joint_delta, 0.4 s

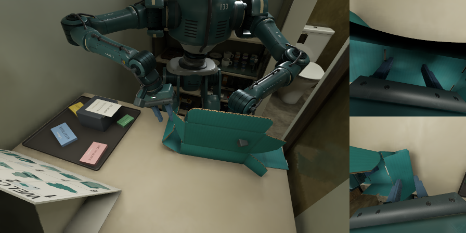R joints 86 56 -94 110 93 -67 66, 443 -178 100, 7 32 -95, -22 -92 -33, 32. L joints 74 13 -87 69 76 -84 40, 522 37 15, 0 0 -100, -29 -96 0, 74. Torso joints 386. Base. Camera 913 -196 529, -74 8 -67, 7 100 4

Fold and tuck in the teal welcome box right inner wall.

R494498501510480522511515 L488499496491499512492501 T499 B500500500
